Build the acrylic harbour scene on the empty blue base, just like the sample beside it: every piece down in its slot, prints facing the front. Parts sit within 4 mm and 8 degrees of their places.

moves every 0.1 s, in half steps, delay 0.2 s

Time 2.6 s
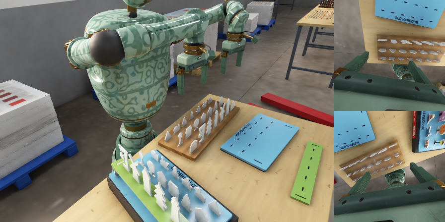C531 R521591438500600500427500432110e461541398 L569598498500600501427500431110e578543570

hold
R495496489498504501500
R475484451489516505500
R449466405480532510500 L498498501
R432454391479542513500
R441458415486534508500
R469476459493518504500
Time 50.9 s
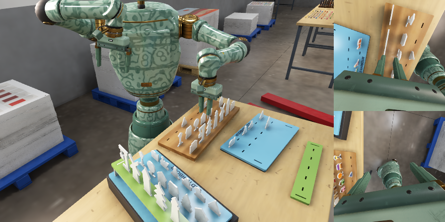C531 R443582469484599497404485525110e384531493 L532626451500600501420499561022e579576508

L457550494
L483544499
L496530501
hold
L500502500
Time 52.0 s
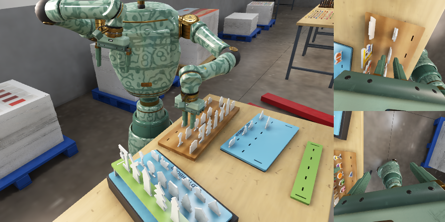C531 R443582469484599497404485525110e384531493 L518641449499600501420499559022e568585502

hold
hold
L501498502500500500478
hold
hold
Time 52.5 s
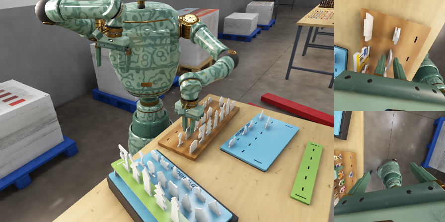C531 R443582469484599497404485525110e384531493 L518646449499600501419499559022e567588503

hold
L500496500
L500484500
L501466502
L502444501
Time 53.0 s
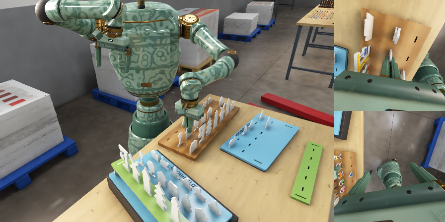C531 R443582469484599497404485525110e384531493 L518646449499600501419499559003e567588503

L507428502500502500500
L520414503500504500500
L539410505
L562422506502502499500
L581442507502504499500
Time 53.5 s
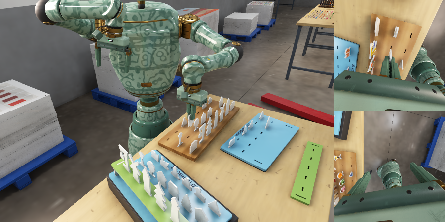C531 R443582469484599497404485525110e384531493 L521628449499600500420499560003e570579502

L596468507500504500500
L605486508500504500500
L607496510500504500500
L605498508500504500500
L605500508499504498500
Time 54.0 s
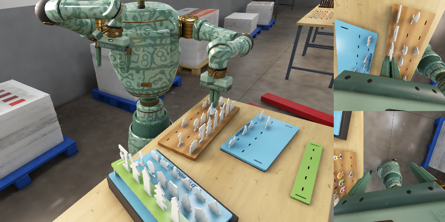C531 R443582469484599497404485525110e384531493 L546617451499600501422499563003e583572511

L605504508499506498500
L605510508
L605516508500504500500
L601528510500504500500
L594540507499504498500
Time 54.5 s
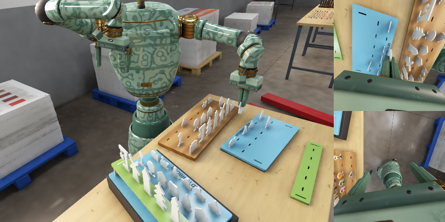C531 R443582469484599497404485525110e384531493 L577620453499600501426498567003e593572523

L583558506
L568572505499504498500
L545574503
L521570502
L506554500
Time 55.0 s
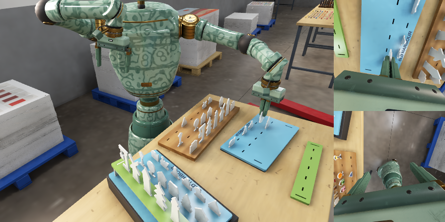C531 R443582469484599497404485525110e384531493 L596634454498600501428498569003e594577526

L499534498
L498516499
hold
hold
hold
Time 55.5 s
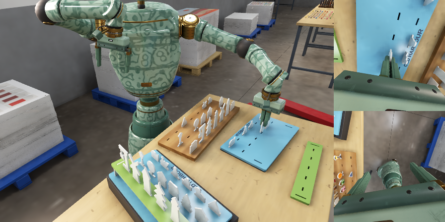C531 R443582469484599497404485525110e384531493 L598644454499600501428499569003e592582526

hold
L501502502499500498500
L501506502
L498508501
L498510501
L500510500
L500510500
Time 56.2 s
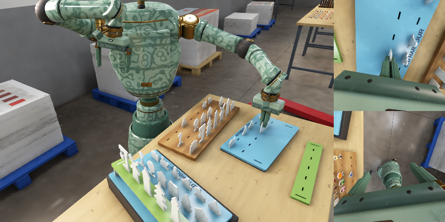C531 R443582469484599497404485525110e384531493 L598646454500600500428500569003e592582526

L500508500
hold
hold
L501500502500502500519
hold
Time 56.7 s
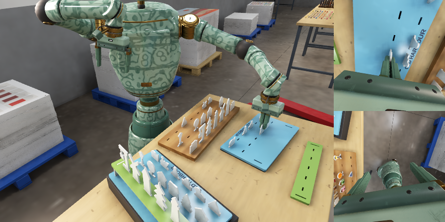C531 R443582469484599497404485525110e384531493 L598648454500600500428500569003e592583526

hold
L498500501
hold
L498488501
L500472500
L497452503500498500500
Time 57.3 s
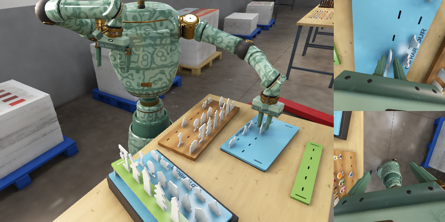C531 R443582469484599497404485525110e384531493 L598648454500600500428500570022e592583526

L490436507
L470430519500496500500
L450432534
L430444546501496502500
L418460554502494501500
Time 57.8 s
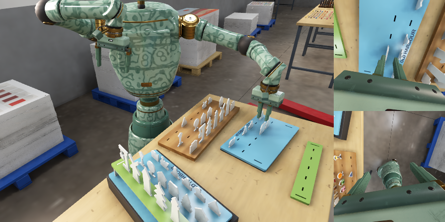C531 R443582469484599497404485525110e384531493 L595635456500600500427500568022e595578529

L413478557502492501500
L411490558502492501500
L409498559502494501500
L409504559501494502500
L411512558501494504500
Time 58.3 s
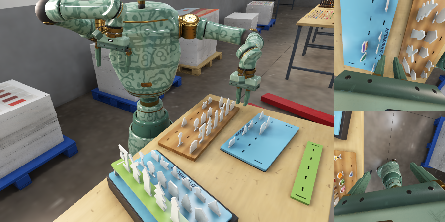C531 R443582469484599497404485525110e384531493 L574626470501600500423501564022e600573538

L411522558503494503500
L423534550502496501500
L442544538502496501500
L463544524
L483536511
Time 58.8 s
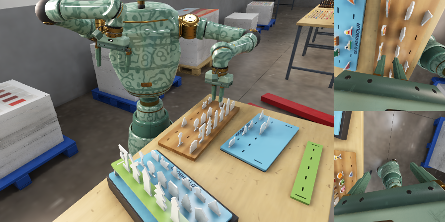C531 R443582469484599497404485525110e384531493 L551630485500600500420500560022e600574538

L495524504
hold
hold
L501504502
L501524502498500501500
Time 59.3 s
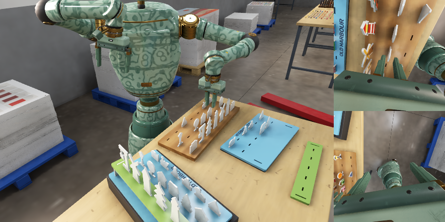C531 R443582469484599497404485525110e384531493 L546638488500600501419499559022e599578537

L500542500
L500534500
L500514500
hold
hold
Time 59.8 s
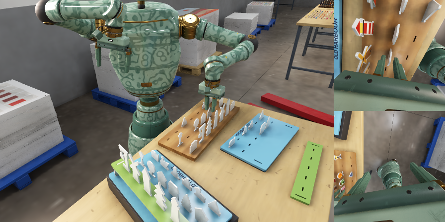C531 R443582469484599497404485525110e384531493 L547645488499600501419499559022e599581538

L501500502500500500478
hold
hold
hold
L498496501
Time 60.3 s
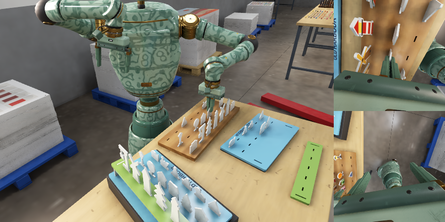C531 R443582469484599497404485525110e384531493 L547645488499600501419499559003e599581538

L498482501
L500464500
L503442497
L508426491500502500500
L521414479
L536412466500504500500
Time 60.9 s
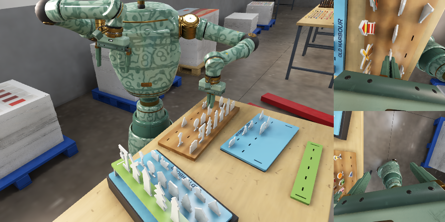C531 R443582469484599497404485525110e384531493 L547638487499600500419499559003e599578538

L552424449500506500500
L564444435
L571464429500504500500
L576482425499506498500
L577496423499506498500
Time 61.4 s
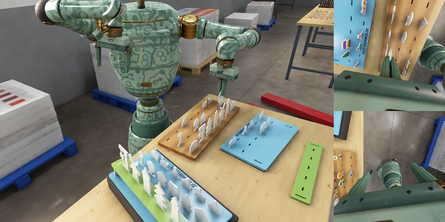C531 R443582469484599497404485525110e384531493 L558617476499600500422499562003e599571535

L577510423499506498500
L575526423497506497500
L571544429497506497500
L558568443
L546586457497504497500
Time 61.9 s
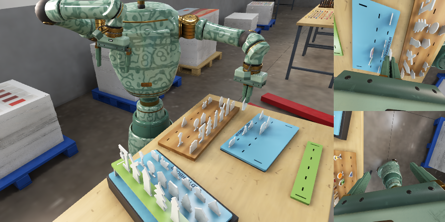C531 R443582469484599497404485525110e384531493 L578618455498600501425498567003e594573525

L529588472497504497500
L517578487
L507558496
L502538499499502498500
L500520500
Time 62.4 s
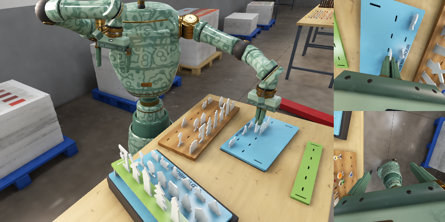C531 R443582469484599497404485525110e384531493 L589638445499600501428498569003e586582517

hold
hold
hold
hold
hold
L499502502
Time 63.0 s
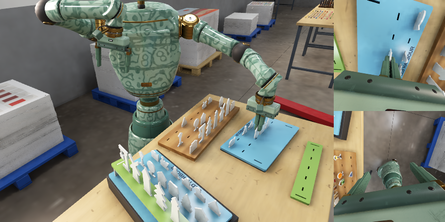C531 R443582469484599497404485525110e384531493 L589643445499600501428499570003e585584517

L501506502
L501508502498498499500
L498510501
L500510500500500500500
L500510500
L500508500
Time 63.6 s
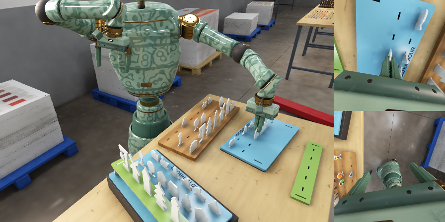C531 R443582469484599497404485525110e384531493 L589645445500600500428500569003e585585517

hold
hold
L501500502500500500519
hold
hold
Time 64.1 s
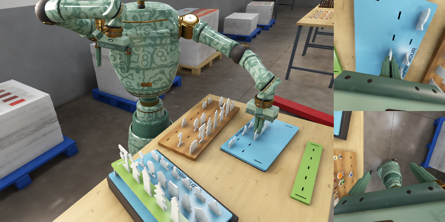C531 R443582469484599497404485525110e384531493 L589647445500600500428500569003e584586517

hold
L498490501
L498474501
L494454502
L485436505500498500500
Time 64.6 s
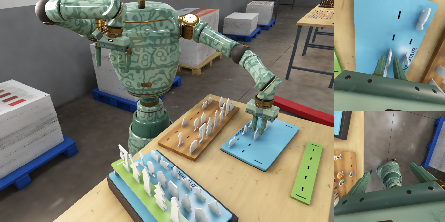C531 R443582469484599497404485525110e384531493 L589646445500600500428500569022e585585517

L464430511
L437434519500496500500
L416448525500494500500
L402466527502494501500
L394482530502494501500
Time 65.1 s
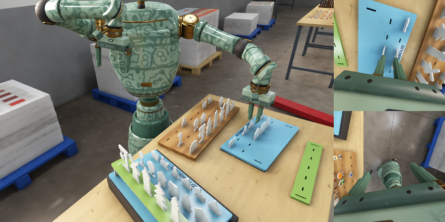C531 R443582469484599497404485525110e384531493 L581631447500600499427500568022e588580519

L392492530502494501500
L393496532501494502500
L392498530501494502500
L392504530501494504500
L394514530503494503500
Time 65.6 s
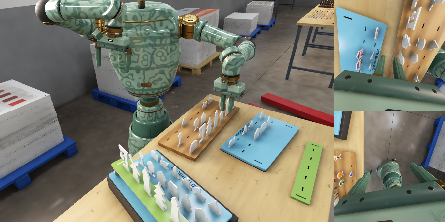C531 R443582469484599497404485525110e384531493 L554626455500600500423501564022e588578518

L409530525502494501500
L436548517
L464552511
L485542506
L497526503
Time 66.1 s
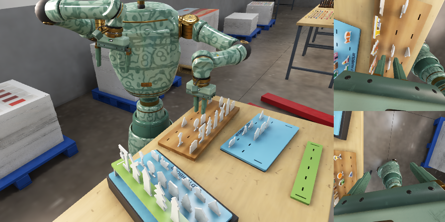C531 R443582469484599497404485525110e384531493 L530632461500600501420499559022e582581512

L501510502498498501500
hold
L500498500500500500500
hold
hold
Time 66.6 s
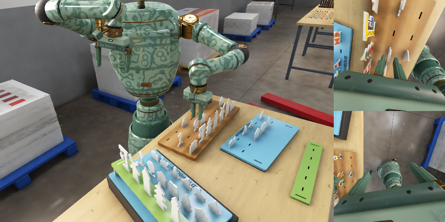C531 R443582469484599497404485525110e384531493 L528638462499600500419499559022e581585512

L501524502
L501544502
L498536501
L498514501
hold
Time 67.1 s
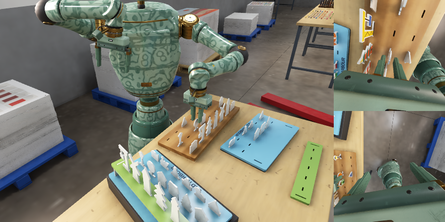C531 R443582469484599497404485525110e384531493 L528643462499600501419499559022e580587513

L501500502
L500500500500500500478
hold
hold
L501498502
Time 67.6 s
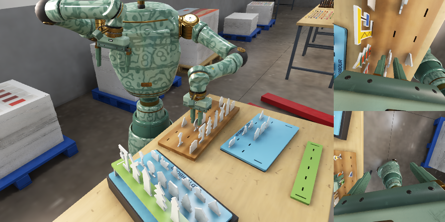C531 R443582469484599497404485525110e384531493 L527645462499600501419499559017e579589513

L501496502
L501482502
L500464500
L502442499
L506424498500502500500
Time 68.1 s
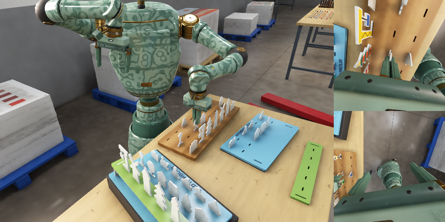C531 R443582469484599497404485525110e384531493 L528644462499600501419499559003e580588513

L517410493500504500500
L531404485502504499500
L555420473502504499500
L578446460500504500500
L593474454500506500500
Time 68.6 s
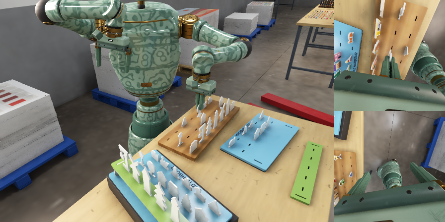C531 R443582469484599497404485525110e384531493 L531623460499600500421499561003e583576511

L598492452500506500500
L598502452499506498500
L598510450498506499500
L596524450498506499500
L591542454
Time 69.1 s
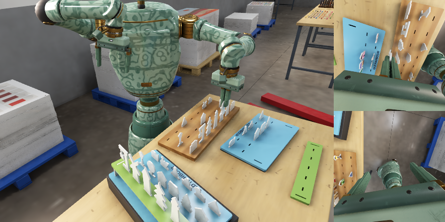C531 R443582469484599497404485525110e384531493 L555616448498600501424498565003e585572513

L575564463497504497500
L558582472497506497500
L539586482
L520576490499502496500
L507558496
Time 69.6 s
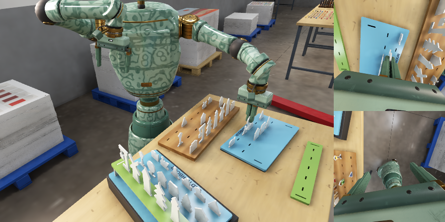C531 R443582469484599497404485525110e384531493 L577629436498600501427498569003e579578508

L500540500
L500520500
hold
hold
hold
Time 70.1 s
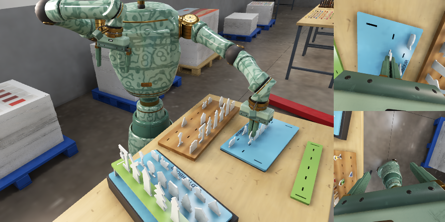C531 R443582469484599497404485525110e384531493 L580643435500600501428499569003e575583507

L498500501
L498504501
L498508501
L498510501
L498510501
L500510500
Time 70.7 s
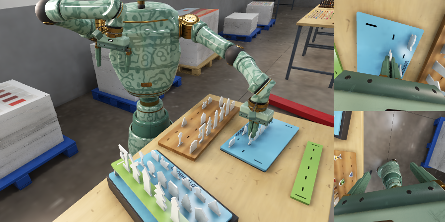C531 R443582469484599497404485525110e384531493 L579644435500600501428499569003e575584507

L500510500
L500506500
hold
hold
L499502502500500500519
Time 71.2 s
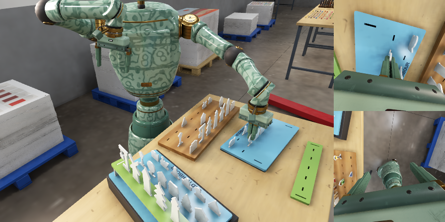C531 R443582469484599497404485525110e384531493 L579647435500600501428499569003e574585506

hold
hold
hold
L500494500
L500482500
L501466502
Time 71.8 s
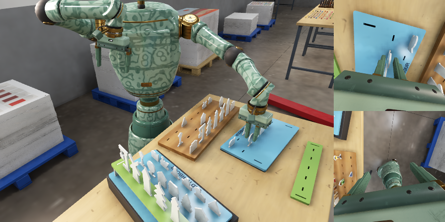C531 R443582469484599497404485525110e384531493 L579647435500600501428499569022e574585507

L501446510
L499432523
L500430548500496500500
L499438573
L498454592501496502500
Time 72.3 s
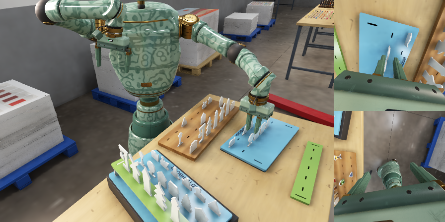C531 R443582469484599497404485525110e384531493 L579636437500600500428500569022e579582509

L497470603502494501500
L497482607502494501500
L497490607502494501500
L497496609503494503500
L497500609503494503500
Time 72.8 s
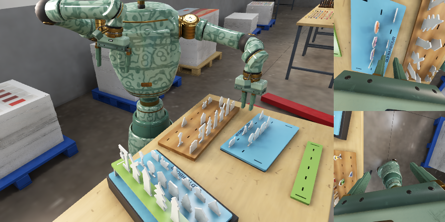C531 R443582469484599497404485525110e384531493 L579625461501600499424501566022e597576531

L497502609
L499506609502496501500
L499524602502494501500
L498542590
L498556563501496502500
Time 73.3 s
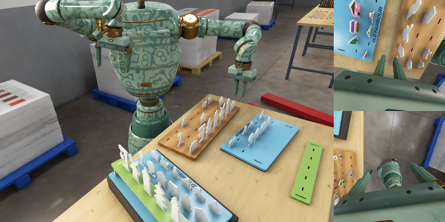C531 R443582469484599497404485525110e384531493 L578625490500600500421500562022e605566557

L498562536
L499552517
L500534506
L501516502
hold
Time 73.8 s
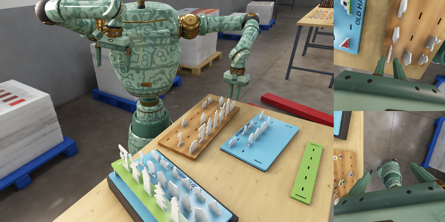C531 R443582469484599497404485525110e384531493 L578639504499600500420499559022e606560567

hold
hold
L498522501
L499542502
L499536502
